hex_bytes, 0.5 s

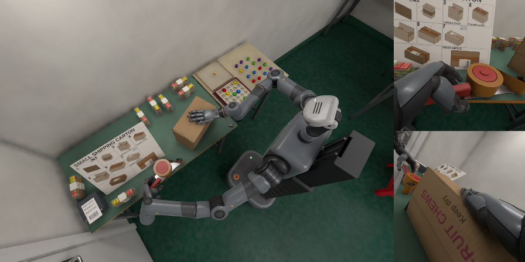R 10 1046 510, -47 88 -3, -88 -47 -2, 26, tips 52 105 74, 33 143 96, 6 153 101, -22 144 97. L -271 1131 149, 39 76 52, 80 0 -60, 53, tips 17 -12 123, 27 -81 125, 6 -81 124, -16 -82 121. Base. Camera 1968, -2 92 40, 100 2 0

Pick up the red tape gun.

800800800800800800BEB800800800800800800800800800800800800800800800800800800A078017CF8017FA84E800800843800806853801800800800
